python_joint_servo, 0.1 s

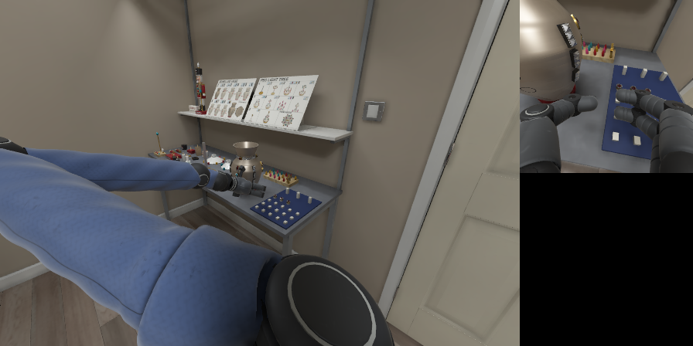R joints 104 -3 106 122 9 -4 -8, 361 -910 839, -31 -82 -48, -94 34 3, 25, tips 0 -25 159, 15 23 160, -15 23 161. Torso joints 430. Base. Head -72 22. Camera 84 -93 1283, 28 -88 -38, -95 -31 0
arm.servo_j([1.815, -0.048, 1.852, 2.127, 0.153, -0.076, -0.148])
arm.gripper.move(0.025)
arm.move_thumb(0.000, -0.025, 0.159)
arm.move_index(0.015, 0.023, 0.160)
arm.move_middle(-0.015, 0.023, 0.161)
torso.move(0.430)
base.move(0.000, 0.000, 0.000)
head.move(-1.259, 0.390)

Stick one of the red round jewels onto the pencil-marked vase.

arm.servo_j([1.973, 0.096, 1.809, 2.071, 0.339, 0.028, -0.338])
arm.gripper.move(0.026)
torso.move(0.431)
head.move(-1.258, 0.390)
